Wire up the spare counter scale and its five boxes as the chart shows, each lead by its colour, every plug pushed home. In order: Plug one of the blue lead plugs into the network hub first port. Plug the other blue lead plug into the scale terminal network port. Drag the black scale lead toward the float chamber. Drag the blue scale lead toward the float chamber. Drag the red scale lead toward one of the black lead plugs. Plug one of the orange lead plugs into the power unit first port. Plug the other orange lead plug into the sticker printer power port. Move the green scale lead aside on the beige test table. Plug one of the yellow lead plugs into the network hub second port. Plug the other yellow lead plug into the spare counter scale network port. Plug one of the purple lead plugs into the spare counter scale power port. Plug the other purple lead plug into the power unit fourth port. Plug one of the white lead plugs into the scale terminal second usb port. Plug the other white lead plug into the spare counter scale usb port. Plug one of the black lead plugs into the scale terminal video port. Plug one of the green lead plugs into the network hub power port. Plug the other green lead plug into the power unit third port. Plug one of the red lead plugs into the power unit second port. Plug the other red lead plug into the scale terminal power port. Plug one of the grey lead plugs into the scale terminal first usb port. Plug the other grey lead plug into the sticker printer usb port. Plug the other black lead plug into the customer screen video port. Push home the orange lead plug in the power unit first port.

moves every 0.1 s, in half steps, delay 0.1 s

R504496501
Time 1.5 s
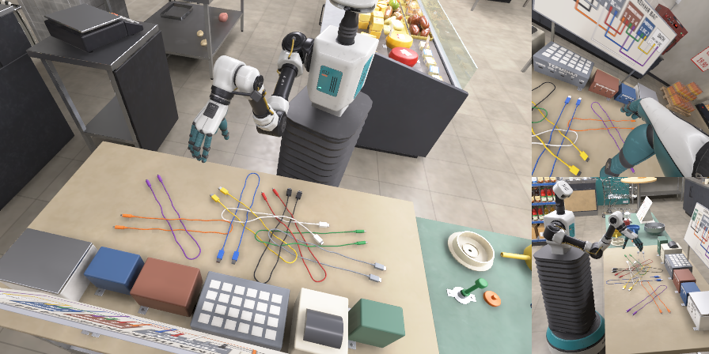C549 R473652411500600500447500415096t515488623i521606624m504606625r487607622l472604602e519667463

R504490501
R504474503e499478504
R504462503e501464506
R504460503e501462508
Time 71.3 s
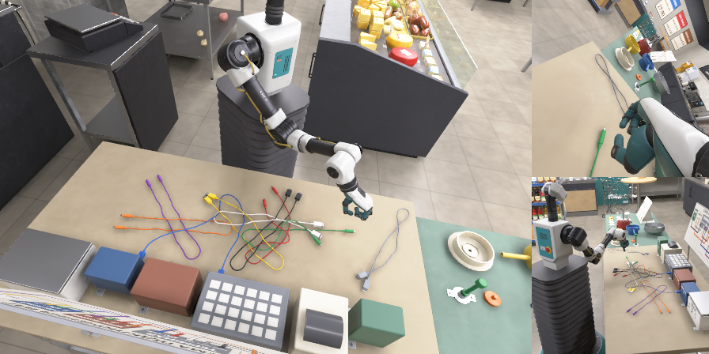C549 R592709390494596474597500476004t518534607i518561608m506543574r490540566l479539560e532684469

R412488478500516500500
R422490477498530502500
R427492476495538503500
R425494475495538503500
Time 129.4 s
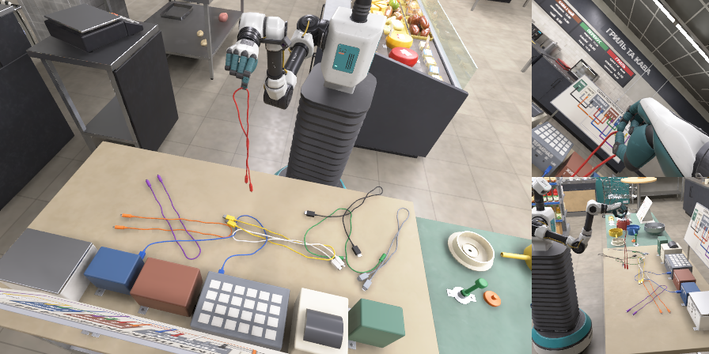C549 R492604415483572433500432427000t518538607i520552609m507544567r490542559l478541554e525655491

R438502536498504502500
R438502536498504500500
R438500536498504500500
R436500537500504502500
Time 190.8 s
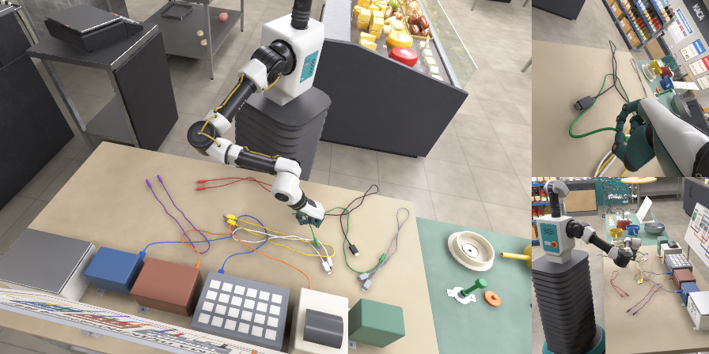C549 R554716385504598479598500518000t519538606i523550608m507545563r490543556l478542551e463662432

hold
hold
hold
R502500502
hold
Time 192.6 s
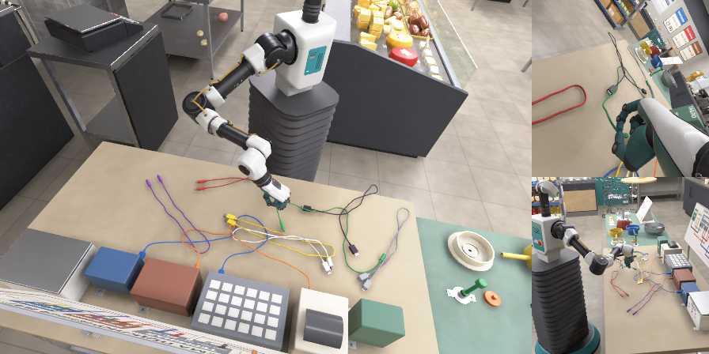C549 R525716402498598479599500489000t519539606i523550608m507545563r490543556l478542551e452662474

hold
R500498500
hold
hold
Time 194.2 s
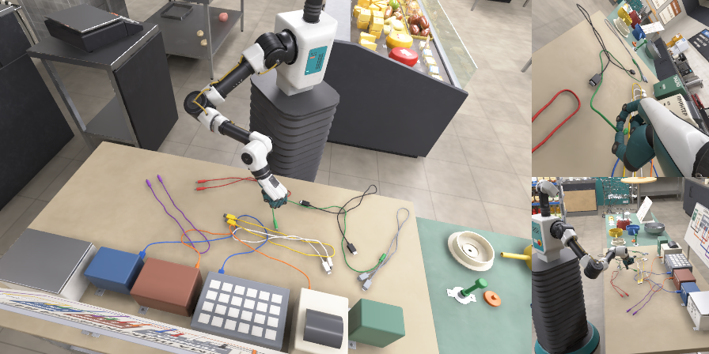C549 R523717404489598482586500449000t519539606i523550608m507545563r490543556l478542551e453671483

R497500506498538502500
R499502506500538502500
R497504508500538502500
R499504508500538502500
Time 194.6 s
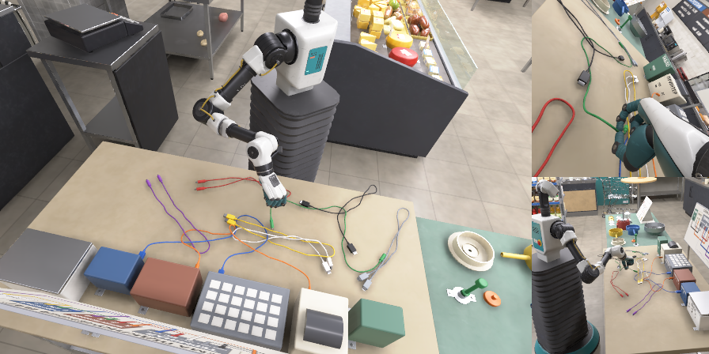C549 R522717405484598485569500427000t519539606i523550608m507545563r490543556l478542551e462683490

R497504508498538502500
R497504508500538502500
R497506508500538502500
R497506508500538502500
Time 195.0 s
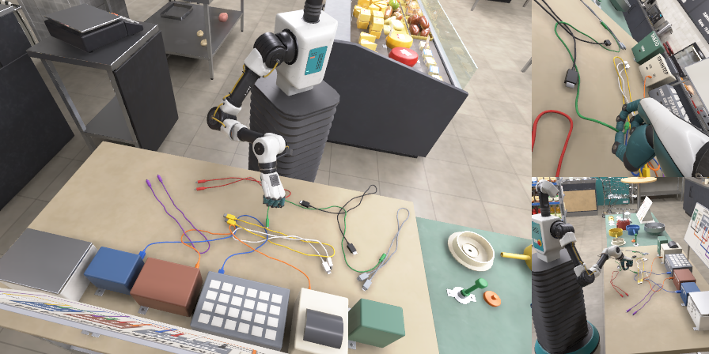C549 R521719406481597489549500413000t519539606i523550608m507545563r490543556l478542551e471692494

R497508508500540502500
R497508508500538502500
R499508506500538502500
R499508506500538502500
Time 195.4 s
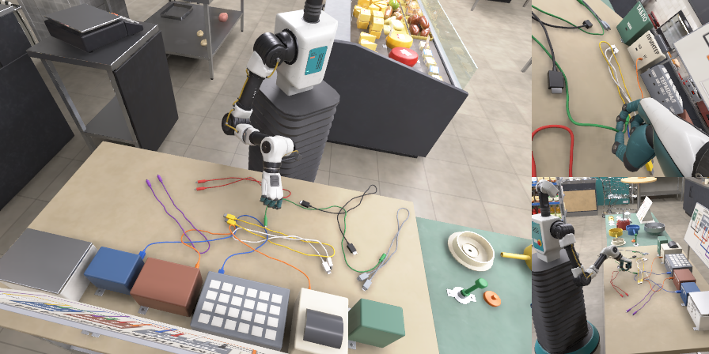C549 R519721408478597495523500403000t519539606i523550608m507545563r490543556l478542551e485700498

R499508506500538502500
R497510508500538502500
R497510508500538502500
R499510506500534502500
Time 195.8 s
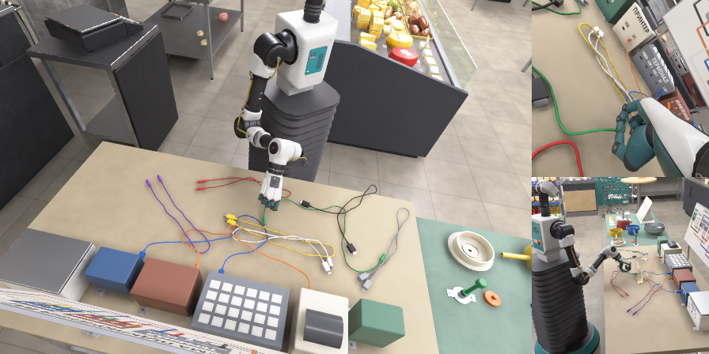C549 R519723410477597502493500400000t519539606i523550608m507545563r490543556l478542551e500704500

R499512504500526502500
R499520504500516502500
R499524504
R499518504
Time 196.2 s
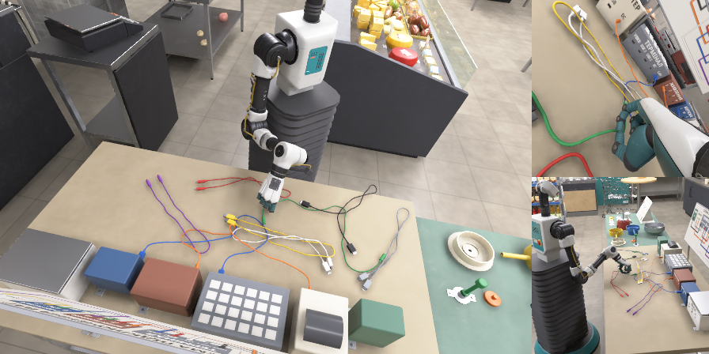C549 R518727410476597506476500403000t519539606i523550608m507545563r490543556l478542551e504705501

hold
hold
hold
R496500512502494500500
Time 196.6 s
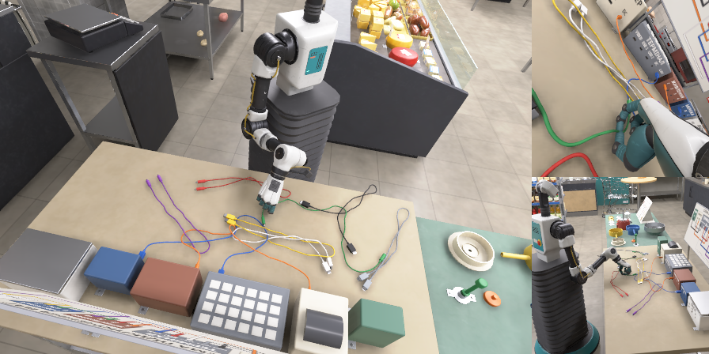C549 R518729410476597505476499403000t519539606i523550607m507545563r490543556l478542551e504705501

R493498521502490500500
R489500533500488500500
R486500538500488500500
R487500537502488500500
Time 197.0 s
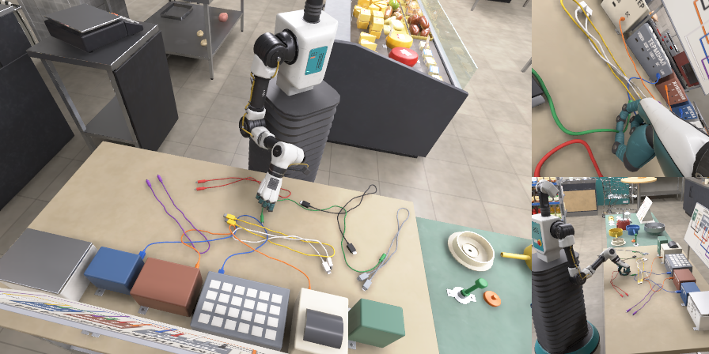C549 R517729414476597504481500402000t519539606i523550607m507545563r490543556l478542551e500705505

R490500529502490500500
R496500516500492500500
hold
R502500502
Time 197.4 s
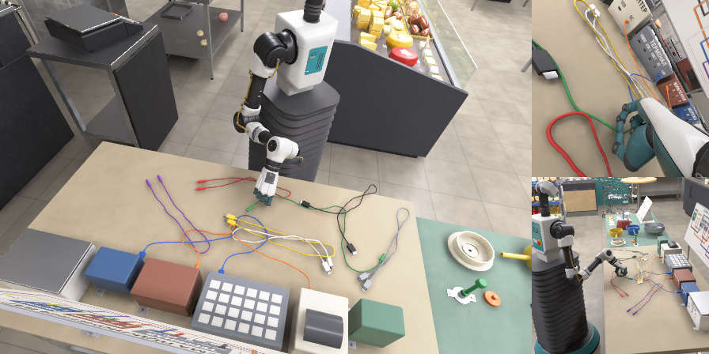C549 R515729419476597503488500401000t519539606i523550607m507545563r490543556l478542551e494704511

hold
hold
Rt499503498i497497498m500499503r500499502l500499501
Rt499498499i497504499m500499506r500499504l501499503
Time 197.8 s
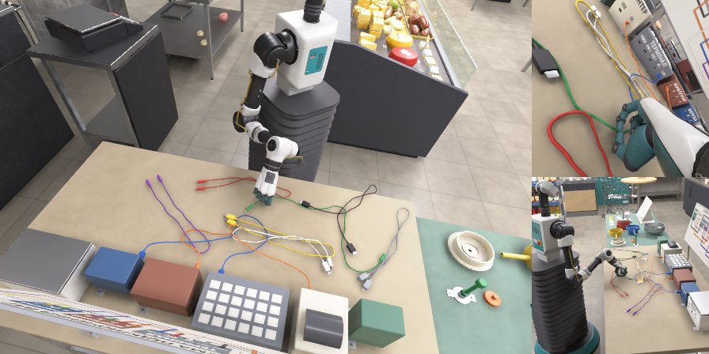C549 R515729419476597502489500401000t519539606i523550607m507545563r490543556l478542551e494704511

Rt499495500i497510500m500497508r501497507l501497506
Rt500494501i499510501m500499508r500498508l501498507
Ri498509501m500500506r500499505
Rt500498501i498506501r500500502
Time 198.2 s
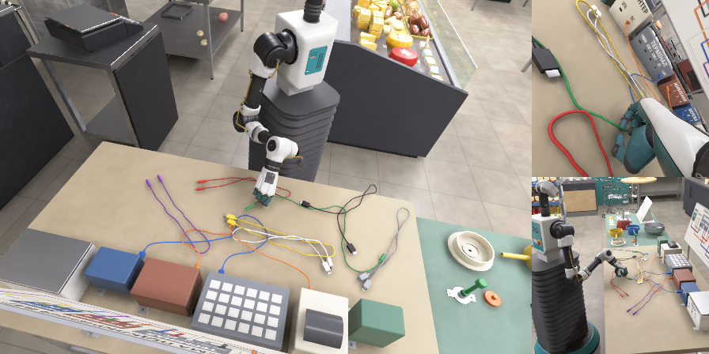C549 R515729420476597503489500401001t517534606i519558607m507542571r490540563l479539557e494704511

Ri498504501r500500501l500500501
R500496500r500500501
R497484495t500502499i500499500
R490470486502502502500t501504498i501496498m500500497r500501498l500501498
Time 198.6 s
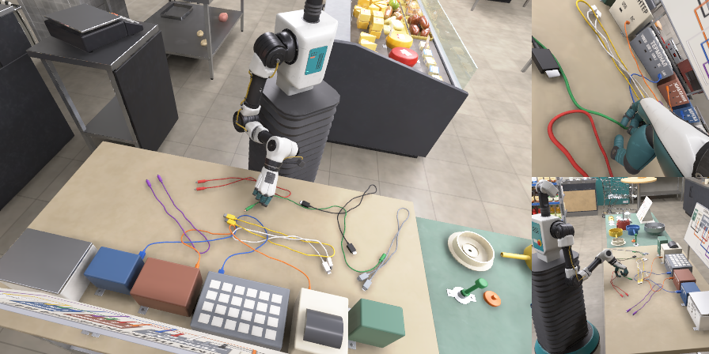C549 R515729420476597503489500401006t517532607i518563608m507543574r490540566l479539559e494704511

R476456468501506506500t500506497i501494497r500500497l501500497
R462452452500508512500i501495498m500500497r500500497l501501497
R446456436502510514500t500497501i500501501m499500502r500500502l500500502
R438460425504512517500i499503502r500500502l500500502
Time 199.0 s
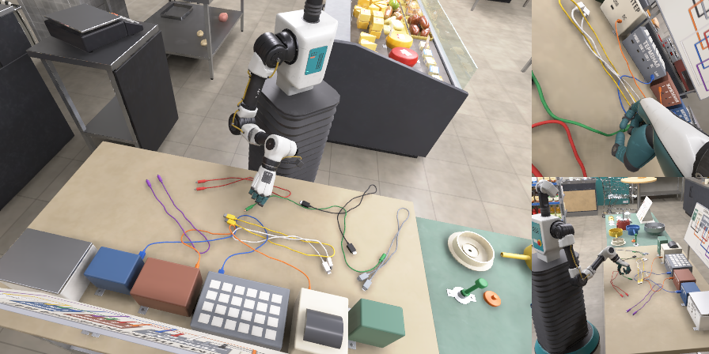C549 R509721414472596504486500401000t518538604i519558606m507543571r490540563l479539557e489702501

R436464422504514517500m500500502r500500502
R441472429502514516500t500498501m500501501r500500501l500500501
R457480445502512516500
R473486466502510514500
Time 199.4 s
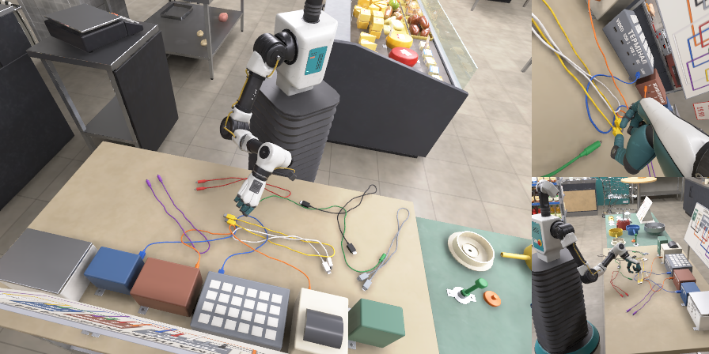C549 R494714397461592510475501403004t518533606i518561608m506543574r490540566l479539559e484694482

R490492486503506510500
R498496498
hold
hold
